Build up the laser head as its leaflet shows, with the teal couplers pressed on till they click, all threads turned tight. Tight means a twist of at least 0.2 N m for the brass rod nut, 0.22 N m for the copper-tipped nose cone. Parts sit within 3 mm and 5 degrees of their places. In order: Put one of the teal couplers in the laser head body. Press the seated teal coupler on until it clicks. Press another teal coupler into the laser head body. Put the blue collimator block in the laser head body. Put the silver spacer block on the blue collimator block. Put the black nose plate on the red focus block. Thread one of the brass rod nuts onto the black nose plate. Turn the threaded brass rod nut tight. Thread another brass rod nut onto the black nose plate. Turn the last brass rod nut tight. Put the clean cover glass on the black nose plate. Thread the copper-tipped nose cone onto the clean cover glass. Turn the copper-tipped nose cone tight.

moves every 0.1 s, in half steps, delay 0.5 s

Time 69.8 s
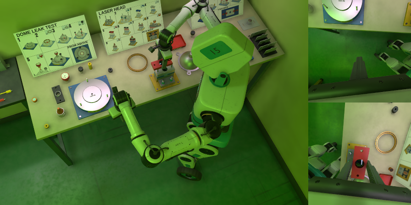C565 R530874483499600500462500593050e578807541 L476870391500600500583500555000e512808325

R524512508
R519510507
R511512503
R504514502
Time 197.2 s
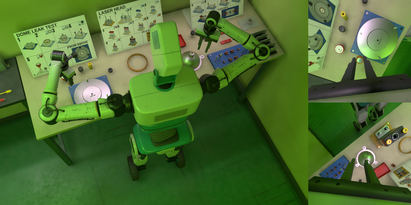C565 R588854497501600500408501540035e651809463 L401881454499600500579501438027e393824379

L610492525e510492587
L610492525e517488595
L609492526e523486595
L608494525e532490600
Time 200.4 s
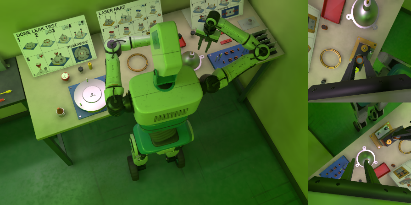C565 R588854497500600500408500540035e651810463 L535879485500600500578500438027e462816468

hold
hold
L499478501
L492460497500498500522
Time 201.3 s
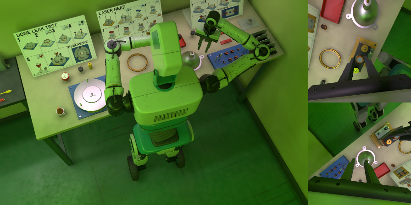C565 R588854497500600500408500540035e651810463 L534877485500600500579500438037e461815468

L393510461499490501500
L392510462499490501500
L390510467497490500500e405504429
L390512472497490500500
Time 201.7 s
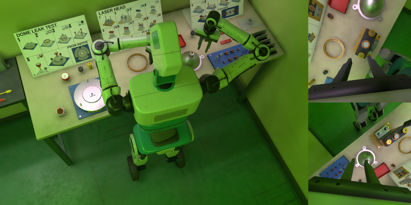C565 R588854497500600500408500540035e651810463 L515875477501600501582500443059e441814463

L389510478497490503500
L388510479497490503500
L389510481499490501500
L389510478500488503500
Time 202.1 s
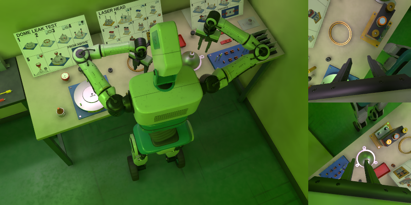C565 R588854497500600500408500540035e651810463 L492877469501600501587500450059e419816449

L391510471500490503500
L395510463499490501500
L395508457499490501500
L398508451499490501500
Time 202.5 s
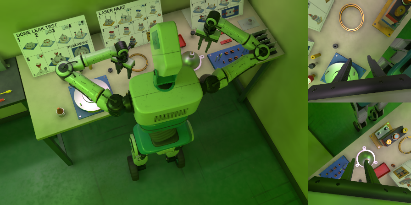C565 R588854497500600500408500540035e651810463 L468880464501600500590499457059e401820428

L401508446500492503500
L403510442500492503500
L404510441500490500500
L404508443500490500500
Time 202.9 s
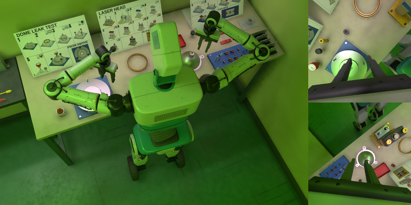C565 R588854497500600500408500540035e651810463 L444882457501600500593500464059e393822402

L404508443499490501500
L404510441499490501500e527502419
L406510439499490501500e530504425
L406508439500490503500e529502439
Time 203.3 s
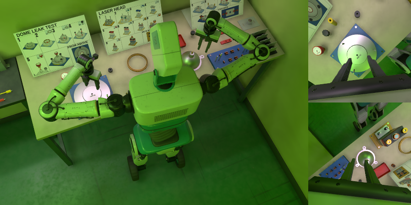C565 R588854497500600500408500540035e651810463 L423884444501600501596500470059e394823375

L404510441500490503500e527500452
L409512442499490501500e522502462
L418516447499490501500e517500471
L448524466e508500485
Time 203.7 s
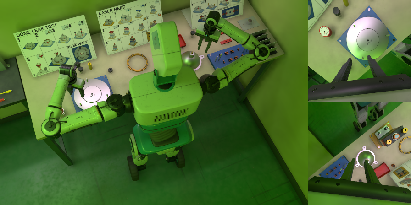C565 R588854497500600500408500540035e651810463 L402886431501600500597499478059e400823356

L480532486
L496524498
hold
L501500501500498500500
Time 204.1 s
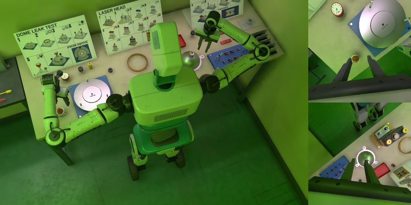C565 R588854497500600500408500540035e651810463 L382888418501600500599499485059e406824347

hold
hold
L499514501
L499530501
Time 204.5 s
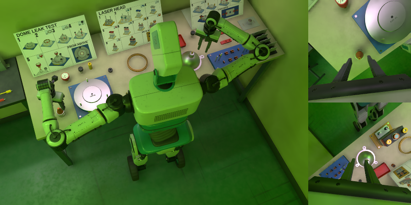C565 R588854497500600500408500540035e651810463 L380893417500600500599500486059e406823346

L500546500
L500556500
L500554500501502501500
L500546500
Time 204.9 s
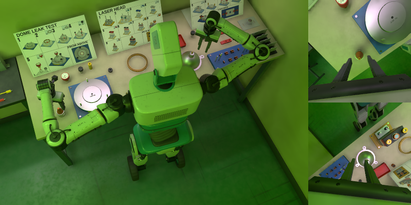C565 R588854497500600500408500540035e651810463 L380894417500600500599500487059e406823346

L500534500
L500524500e497504503
L500512500e499508501
L500504500
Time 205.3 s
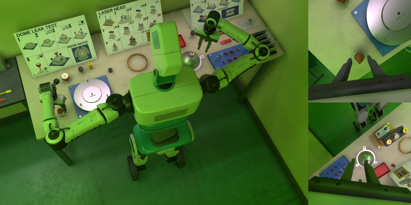C565 R588854497500600500408500540035e651810463 L380906417500600500599500486059e405823348

hold
L500500500500500500474
hold
hold
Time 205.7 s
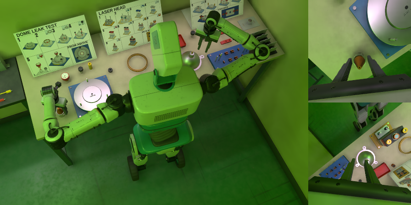C565 R588854497500600500408500540035e651810463 L380911417500600500599500486059e404823348

hold
hold
hold
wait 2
L500478500
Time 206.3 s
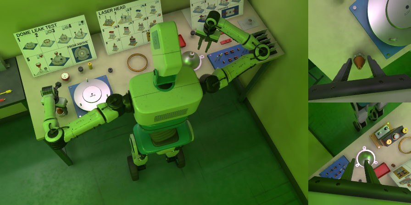C565 R588854497500600500408500540035e651810463 L380911417500600500599500486045e404823348

L500454500
L500426500
L501402501
L508392506499496499500e501506499
L519394512499492499500e493510507
L540406526500486500500
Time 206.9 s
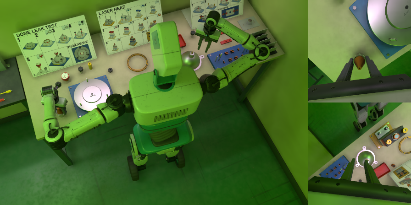C565 R588854497500600500408500540035e651810463 L380906417499600500599501486045e405823347

L561424539500478500500
L578452551499472499500
L587474556499470499500
L593486559500468500500
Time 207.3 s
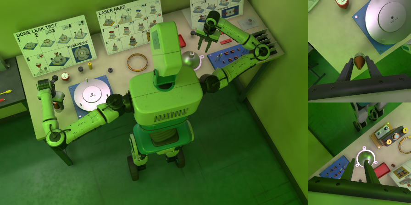C565 R588854497500600500408501540035e651810463 L381884418500600500599500489045e406824347

L594492561500468500500
L596494559500468497500
L596494559501470499500
L594494558501470499500
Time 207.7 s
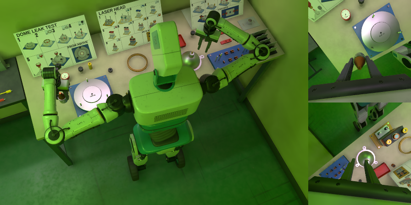C565 R588854497500600500408500540035e651810463 L395873427500600500600500505045e400823355

L596494557501470499500
L597494555500472497500e495490612
L596494554501472499500e504486616
L596492551501472499500e514482616
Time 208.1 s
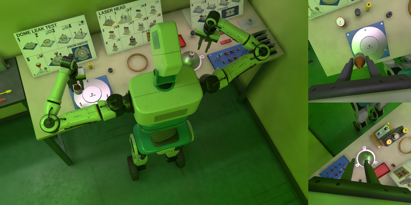C565 R588854497501600500408501540035e651810463 L418872441499600500595501531045e394822373

L601492547501470499500
L604492542500470500500
L606494535500470500500
L606494529501468499500
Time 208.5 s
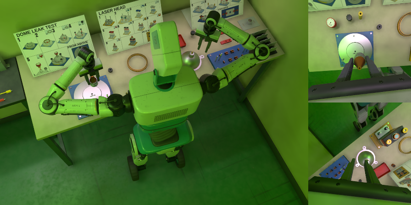C565 R588854497501600500408501540035e651810463 L439871454499600500586501551045e392821398

L608494522501468499500
L608492519500468497500
L609492518500468497500
L608492522501468499500
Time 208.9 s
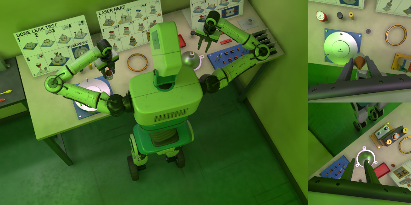C565 R588854497501600500408501540035e651810463 L461869463499600499573502569045e400817424

L606494526501468499500
L607494530501468499500
L604492533501468499500
L603492537501468499500
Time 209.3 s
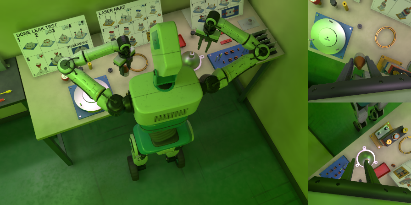C565 R588854497501600500408501540035e651810463 L482868467499600499557501582045e415813445

L602492540500468497500
L598492541501470499500
L591494539501472499500
L568498531501478499500
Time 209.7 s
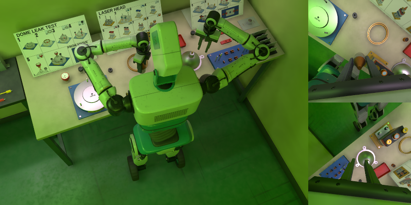C565 R588854497501600500408501540035e651810463 L505867473499600499535501594045e436808459

L541500519501486499500
L516500509
L504498504
L499498501501500499500
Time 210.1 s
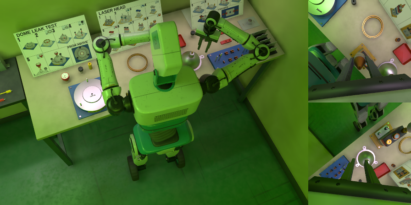C565 R588854497501600500408501540035e651810463 L529866482499600499510501599045e457805465

L499498501
hold
L500500500
L500508500
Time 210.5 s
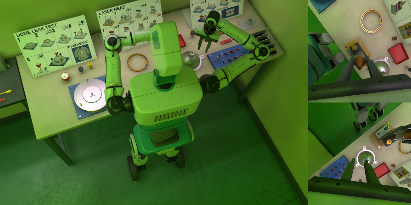C565 R588854497500600500408500540035e651810463 L535867485500600499504501600045e463805466

L500516500
L499518499
L499518499
L500516500
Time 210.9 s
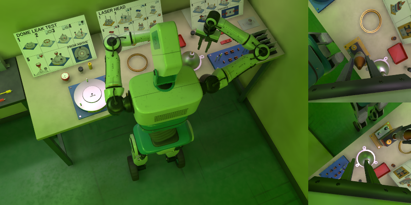C565 R588854497500600500408500540035e651810463 L535867485500600500504500600045e463805466

L500514500
L500514500
L500514500
L500514500
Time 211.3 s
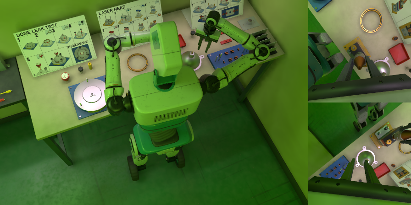C565 R588854497500600500408500540035e651810463 L535871485500600500504500600045e462807466

L500514500
hold
hold
hold
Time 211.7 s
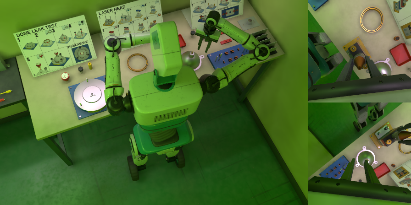C565 R588854497500600500408500540035e651810463 L535874485500600500504500600045e462809467

L499500501500526500500
L499500501500556500500
L499500501500582500500
L499500501500598500500
L499500501500606500500
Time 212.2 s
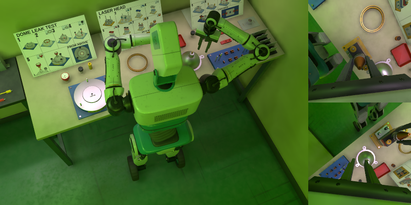C565 R588854497500600500408500540035e651810463 L535876485500600500504500600045e462810467

L499500501500608500500
L499500501500608500500
L499500501500608500500
L499498501500608500500
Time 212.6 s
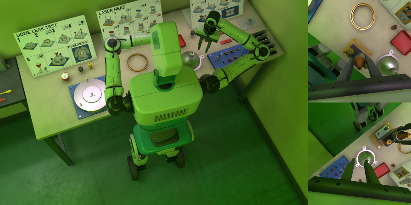C565 R588854497500600500408500540035e651810463 L535876485500600500557500582045e462812467

L499498501500608500500
L499498501500610500500
L499498501500610500500
L499498501500608500500
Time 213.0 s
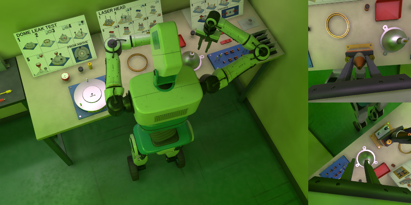C565 R588854497500600500408500540035e651810463 L535876485500600500597500525045e462814467

L499498501500608500500
L499498501500608500500
L499498501500608500500
L499498501500608500500
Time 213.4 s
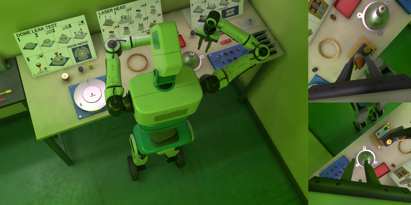C565 R588854497500600500408500540035e651810463 L535876485500600500584500445045e462815468

L499498501500608500500
L499498501500608500500
L499498501500608500500
L499498501500608500500
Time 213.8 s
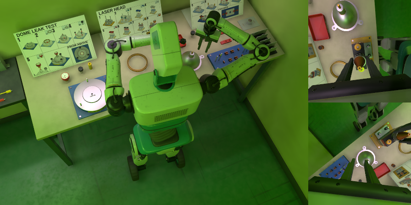C565 R588854497500600500408500540035e651810463 L535876485500600500518500402045e462817468

L499498501500608500500
L499498501500608500500
L499498501500608500500
L499498501500608500500
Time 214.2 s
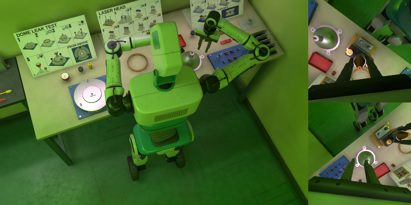C565 R588854497500600500408500540035e651810463 L535876485500600500432500426045e462818468

L499498501500608500500
L499498501500610500500
L499498501500606500510
L499498501500590500500
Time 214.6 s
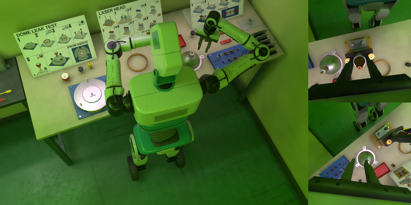C565 R588854497500600500408500540035e651810463 L535877485500600500401500489045e462819468

L499498501500568500500
L499498501500536500500
L500500500500506500500
L501500499500474500500
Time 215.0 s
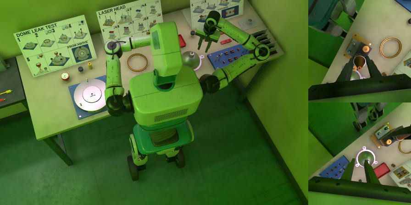C565 R588854497500600500408500540035e651810463 L535877485500600500424500565045e462819468

L501500499500446500500
L500500500500420500500
L500500500500402500500
L500500500499394499500
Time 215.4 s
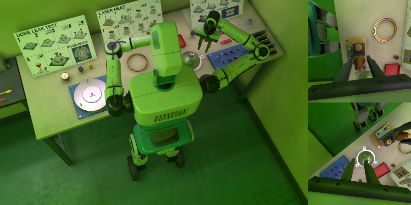C565 R588854497500600500408500540035e651810463 L535876485500600500455500589055e462820468

L500500500499394499500
L500500500500394500500
L500500500500392500500e500500500
L500500500500392500500
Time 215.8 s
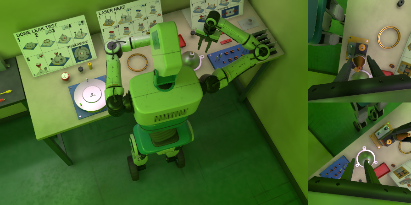C565 R588854497500600500408500540035e651810463 L535876485500600500415500552055e462819468

L500500500500392500500
L500500500500392500500
L500500500499392499500
L501500501500392500500
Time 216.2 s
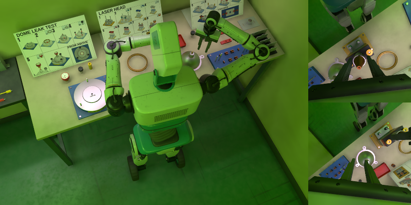C565 R588854497500600500408500540035e651810463 L535876485501600500401501484055e462818468

L499500501500394500500
L500500500500394500500
L500500500500392500500
L500500500500392500500e500500500
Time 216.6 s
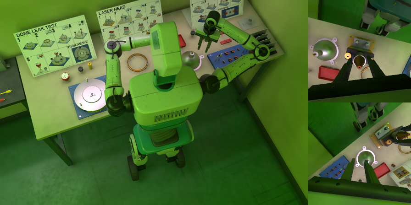C565 R588854497500600500408500540035e651810463 L535876485500600500444500417055e462817468

L500500500500392500500
L500500500500392500500
L501500499500394500500
L501500499500394500500
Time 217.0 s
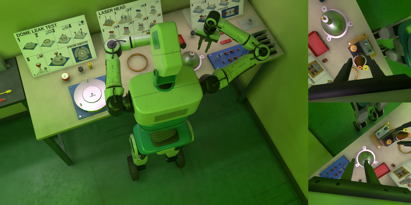C565 R588854497500600500408500540035e651810463 L535876485500600500521500402055e462815468

L500500500501392501500
L500500500501392501500
L499500499500394500500
L499500499500394500500
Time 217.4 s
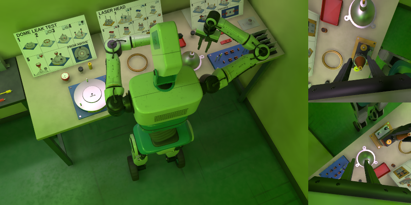C565 R588854497500600500408500540035e651810463 L535876485500600500586500449055e462815468

L500500500500392500500
L501498501500392500500
L500500500500396500478e500496500
L500500500500412500500
